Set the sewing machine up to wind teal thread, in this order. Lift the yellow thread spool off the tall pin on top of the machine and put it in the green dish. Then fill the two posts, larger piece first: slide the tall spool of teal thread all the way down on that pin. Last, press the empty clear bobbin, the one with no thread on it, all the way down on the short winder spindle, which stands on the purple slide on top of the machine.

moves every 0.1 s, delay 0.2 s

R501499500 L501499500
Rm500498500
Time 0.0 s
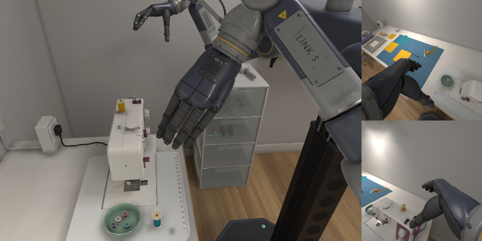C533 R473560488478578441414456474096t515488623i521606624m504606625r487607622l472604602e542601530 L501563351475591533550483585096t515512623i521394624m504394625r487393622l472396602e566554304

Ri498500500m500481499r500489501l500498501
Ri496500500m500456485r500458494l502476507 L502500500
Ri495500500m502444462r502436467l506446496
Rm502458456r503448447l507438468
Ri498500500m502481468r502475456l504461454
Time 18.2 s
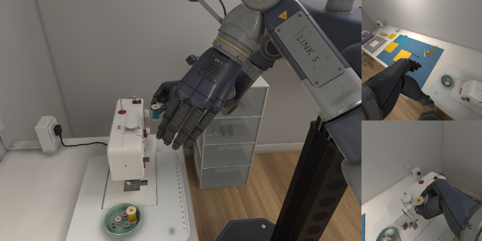C533 R479606435441565452437500578012t516526624i515563625m507545563r490542556l478542551e548630488 L501563351475591533550483585096t515512623i521394624m504394625r487393622l472396602e566554304

R463484535500505500500e482486514
R460487529500505501500e480483513
R461491518500504501500
R467495505
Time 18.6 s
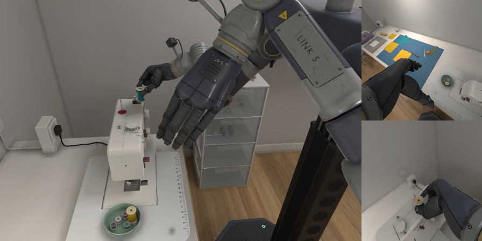C533 R463599451438565457443501582012t516526624i515563625m507545563r490542556l478542551e541625493 L501563351475591533550483585096t515512623i521394624m504394625r487393622l472396602e566554304

R475498495500501500500
R482501491
R490501493
R497500497
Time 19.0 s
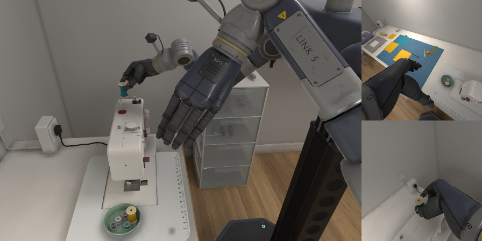C533 R449597452437565458446501584012t516526624i515563625m507545563r490542556l478542551e534619494 L501563351475591533550483585096t515512623i521394624m504394625r487393622l472396602e566554304

hold
hold
hold
hold
hold
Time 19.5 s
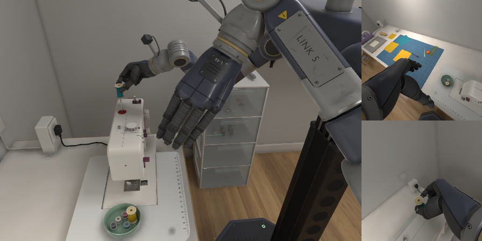C533 R447598451437565459446500584012t516526624i515563625m507545563r490542556l478542551e532618492 L501563351475591533550483585096t515512623i521394624m504394625r487393622l472396602e566554304

R501500500
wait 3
R501502502501500500500
R501504503
R501505502501500500500
R501505501
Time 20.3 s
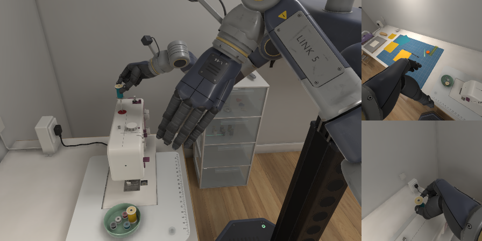C533 R447599451437566459446500584012t516526624i515563625m507545563r490542556l478542551e532619492 L501563351475591533550483585096t515512623i521394624m504394625r487393622l472396602e566554304

R501505501
R501506501
R501510501
R501515501
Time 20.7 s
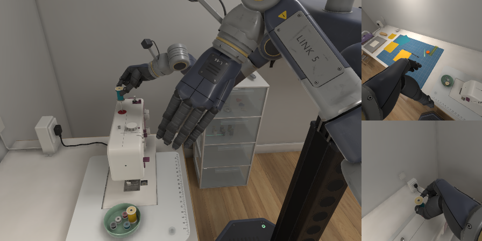C533 R447601451437566459446499584012t516526624i515563625m507545563r490542556l478542551e534620493 L501563351475591533550483585096t515512623i521394624m504394625r487393622l472396602e566554304

R501518501e510507502
R501518501e510506503
R501516501
R501512501
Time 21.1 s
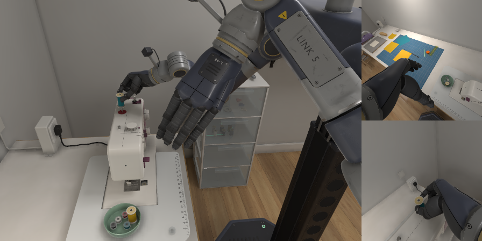C533 R447608451437566460446499584012t516526624i515563625m507545563r490542556l478542551e538623493 L501563351475591533550483585096t515512623i521394624m504394625r487393622l472396602e566554304

R501508501
R501505501
R502503501
hold
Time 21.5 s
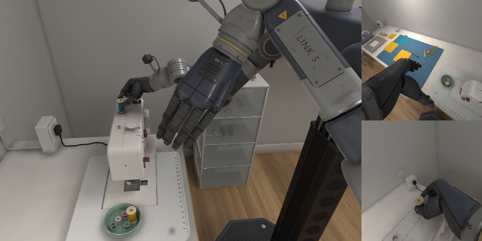C533 R447613451437566459446499584012t516526624i515563625m507545563r490542556l478542551e541625493 L501563351475591533550483585096t515512623i521394624m504394625r487393622l472396602e566554304

R501500500
hold
Rt500516496i502486496
Rt500505499i501495499
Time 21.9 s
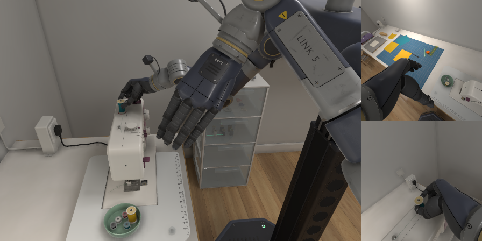C533 R447613451437566459446499584012t516526624i515563625m507545563r490542556l478542551e542626493 L501563351475591533550483585096t515512623i521394624m504394625r487393622l472396602e566554304

Rt500499500i500501500
Rt500498500i500502500
Rt500497500i500503500
Rt500496500i500504500
Rt499494500i500508500m500500502r500500503l500498504
Rt499497500i500506500m500500506r500499504l500499503
Rr500498507l501498506
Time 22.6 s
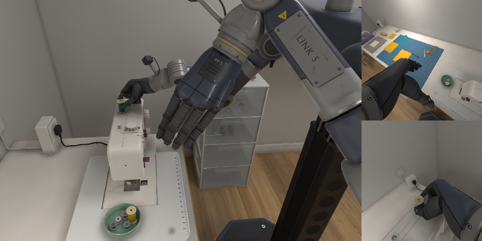C533 R447614451437566459446499584018t516523624i515567626m507545563r490542556l478542551e542626493 L501563351475591533550483585096t515512623i521394624m504394625r487393622l472396602e566554304

Rm500500506r500500504l501500503
R502498502m500499505r500500504l500500503
R507492504m500499505r500500502l500500502
R513486507r500500502
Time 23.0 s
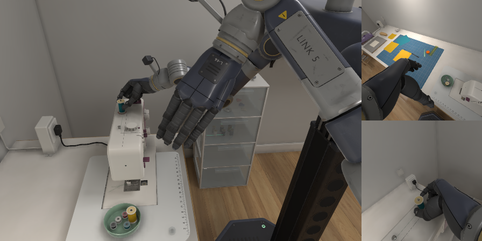C533 R447614451437566459446499584024t515520624i515573626m507545569r490541562l478540556e542626493 L501563351475591533550483585096t515512623i521394624m504394625r487393622l472396602e566554304

R517483507r500500502
R521483503500499500500l501500501
R527489491501498499500r500499501
R533496478501497499500r500499501e501502495
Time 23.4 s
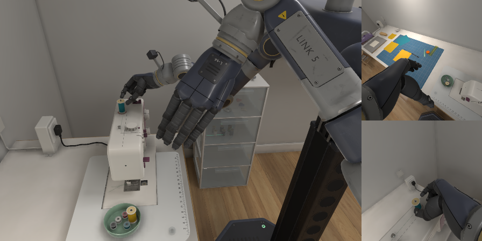C533 R450610453437566460446499584023t515520624i515573626m507543574r490541564l478540558e542626494 L501563351475591533550483585096t515512623i521394624m504394625r487393622l472396602e566554304

R536502467501496499500l500499501
R536508463502495498500
R534512461502494498500
R531516460502493498500
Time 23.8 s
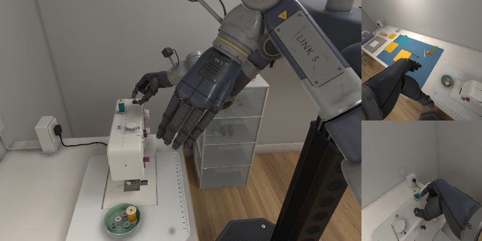C533 R465606445439567458442499581023t515520624i515573626m507543574r490540566l479540559e543627491 L501563351475591533550483585096t515512623i521394624m504394625r487393622l472396602e566554304

R529518460501493498500e504504489
R527521460501492498500e503502490
R525523459502492498500
R523525459502492498500
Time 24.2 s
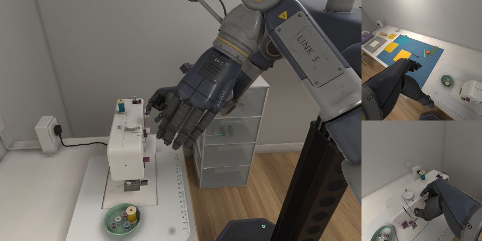C533 R479613427445570454434498575023t515520624i515573626m507543574r490540566l478539560e546630485 L501563351475591533550483585096t515512623i521394624m504394625r487393622l472396602e566554304

R521526460502492498500
R519528460502492498500
R517530460502492497500e496498488
R514531461502492497500e494497487
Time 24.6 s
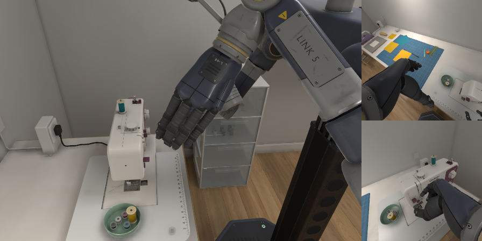C533 R489624409453573451426498567023t515520624i515573626m507543574r490540566l478539560e547631480 L501563351475591533550483585096t515512623i521394624m504394625r487393622l472396602e566554304

R512533462502493498500e495497486
R511534462501493498500e495496484
R509535463501493498500e494495483
R506536464501494499500
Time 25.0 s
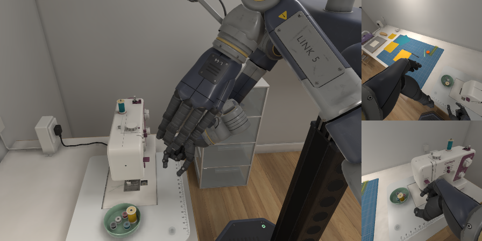C533 R496639391461577448419498558023t515520624i515573626m507543574r490540566l478539560e546630473 L501563351475591533550483585096t515512623i521394624m504394625r487393622l472396602e566554304

R502534468501495499500
R500531473501496499500
R499523481500498499500
R498514489500499499500
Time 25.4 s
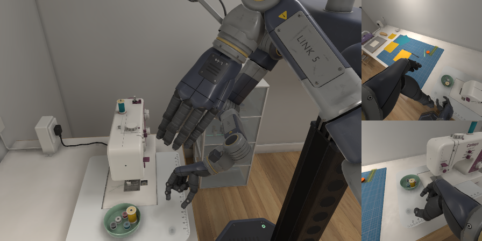C533 R499655375468578447414499551023t515520624i515573626m507543574r490540566l478539560e544627465 L501563351475591533550483585096t515512623i521394624m504394625r487393622l472396602e566554304

R499506496
hold
hold
hold
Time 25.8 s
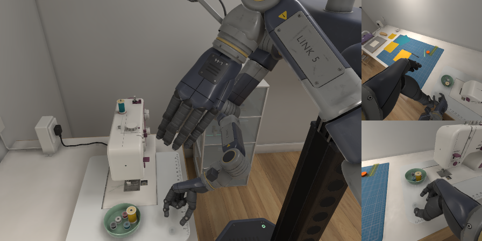C533 R498662369470579447413500549023t515520624i515573626m507543574r490540566l478539560e543626460 L501563351475591533550483585096t515512623i521394624m504394625r487393622l472396602e566554304

hold
hold
R500506497500499500500t500502500i500497500
R499513494t500509499i501491498m500500499r500500498l501500499
R498514493t500503500i500496500m499500500r501500500l501500500
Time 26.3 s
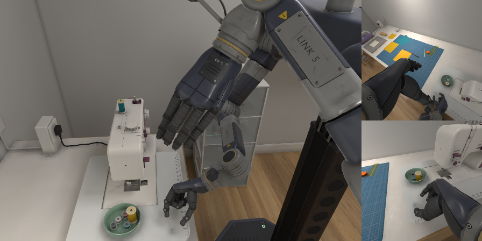C533 R498662369470579447413500549023t515520624i515573626m507543574r490540566l478539560e543626460 L501563351475591533550483585096t515512623i521394624m504394625r487393622l472396602e566554304

R498511494499500500500t500509498i501491498m500500498r500500498l501501498
R498508495t499498501i499503501m500500501r500500501l500500501
R498506497m500500501
Rl500500501
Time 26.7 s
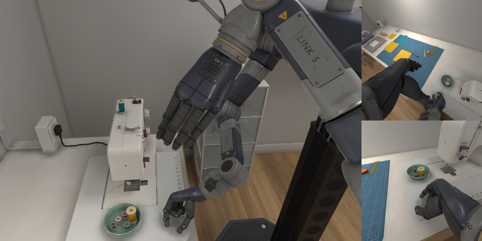C533 R497668366470579446413500548014t516526624i516567625m506543573r490540565l479539559e543625457 L501563351475591533550483585096t515512623i521394624m504394625r487393622l472396602e566554304

Rt500498500
R501501501i500501500
hold
Rt500504500i500495500
hold
Ri500494500
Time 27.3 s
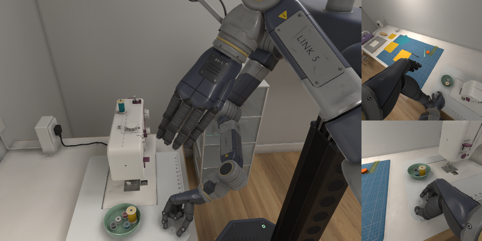C533 R496669364470579446413500548017t516524624i515570626m506543574r490540566l479539559e543625456 L501563351475591533550483585096t515512623i521394624m504394625r487393622l472396602e566554304

Rt499504500i500494500
Rt499504500i500494500
Rt499504500i500493500
Rt499505500i500493500
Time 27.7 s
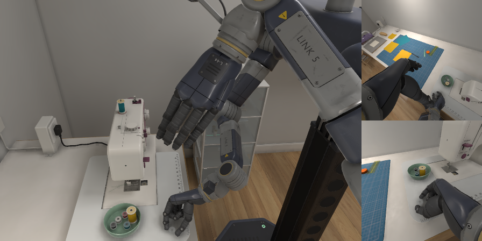C533 R496669364470579446413500548010t516529624i515564626m506543574r490540566l479539559e543625456 L501563351475591533550483585096t515512623i521394624m504394625r487393622l472396602e566554304

Rt500504499i501494498m500500499
Rt501508497i502491496m500500497r500500497l500500498
Rt501511496i502489495l501500497
R501499501i501490497m500500497r500500497
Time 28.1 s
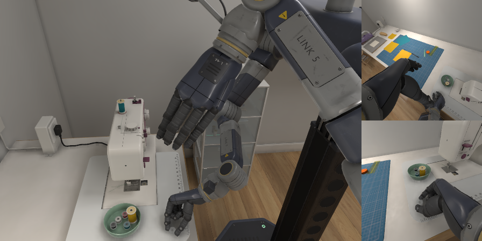C533 R496669364470579446413500548007t515530625i515561627m506543574r490540566l479539559e543625456 L501563351475591533550483585096t515512623i521394624m504394625r487393622l472396602e566554304

R501490502t499509498i501491498m500500497r500500497l501501497e495498502
R501481506t499506499i501494499m500500497r500500497e494498505
R500475517500501501500t499505499i501495499m500500497r500500497l500500498
R500473529500502500500m500500497r500501498l500501498
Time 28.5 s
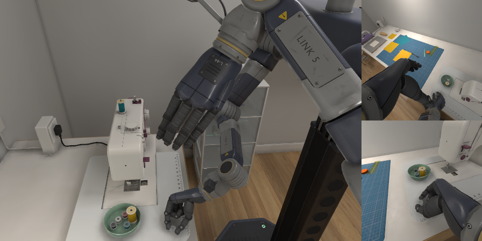C533 R496667365470579446413500548007t516530624i516560626m506544570r490540562l479540556e542625457 L501563351475591533550483585096t515512623i521394624m504394625r487393622l472396602e566554304

R500473539500503500500t500507498i501494498l500500499
R500473545500503500500t501508498i501493498
R499474547500504500500t501509498i501492498m500500499r499501499e514511531
R498475548500505501500t501509498i501491497m500501498l500501499e516510529
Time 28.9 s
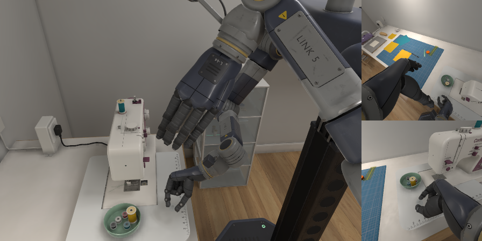C533 R496656378469579447414500551007t515530624i516560626m506544567r490541560l479540554e544628466 L501563351475591533550483585096t515512623i521394624m504394625r487393622l472396602e566554304

R498476548500505501500t500510498i501490497r500501498l500501498
R497476549500505500500t500511497i501489496m500501497r500501498
R497476549500505500500i502490497r500501498l500501498
R496477549500506500500r500501498e525507515
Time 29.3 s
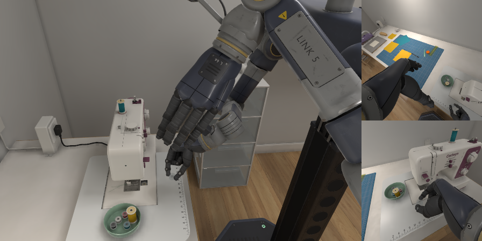C533 R495645399465578449418500557007t516530625i516560626m507545565r490542558l478541553e552633479 L501563351475591533550483585096t515512623i521394624m504394625r487393622l472396602e566554304

R495478549501506500500e523505512
R495478549501506500500e523505508
R494479549500506500500e521504505
R493479549500506500500e515503504
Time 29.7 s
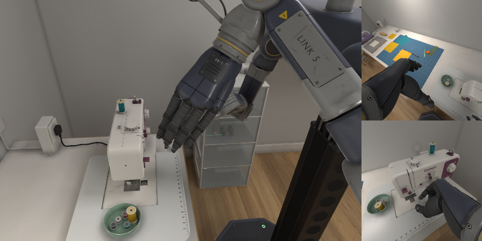C533 R492634420461579452422500563007t516531624i516560626m507545563r490543556l478542551e563636486 L501563351475591533550483585096t515512623i521394624m504394625r487393622l472396602e566554304

R491479549500505501500t501509497i501491497e508501504
R490479549500505501500t500506498i500494498
R489479549500506500500t500505499i500495499m500499502r500500502l501499502
R487480548500506500500m500499503r500499503
